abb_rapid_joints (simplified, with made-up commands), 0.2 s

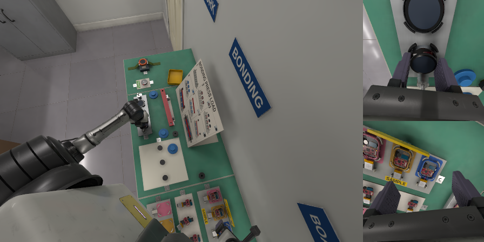R joints -44 2 3 139 0 -85 4, 160 -264 117, 18 -6 -98, -7 -100 5, 94. L joints -21 31 3 108 30 -85 50, 277 410 46, 0 0 -100, 69 -72 0, 44. Torso joints 622. Base. Head 41 69. Camera 202 37 845, 27 24 -93, 65 -76 0
T_ROB_R: MoveAbsJ [-44.0,2.3,2.8,139.0,0.1,-84.9,3.5], v10, fine, tool0;
T_ROB_R: g_MoveTo 94.0;
T_ROB_L: MoveAbsJ [-21.1,31.2,3.1,107.6,30.0,-85.5,50.2], v10, fine, tool0;
T_ROB_L: g_MoveTo 44.4;
Set_torso [622.0];
Set_base [0.0,0.0,0.0];
Set_head [40.8,68.7];

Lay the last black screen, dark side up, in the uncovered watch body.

T_ROB_L: MoveAbsJ [-21.1,31.1,2.9,107.1,29.7,-85.1,50.0], v20, fine, tool0;
T_ROB_L: g_MoveTo 41.5;
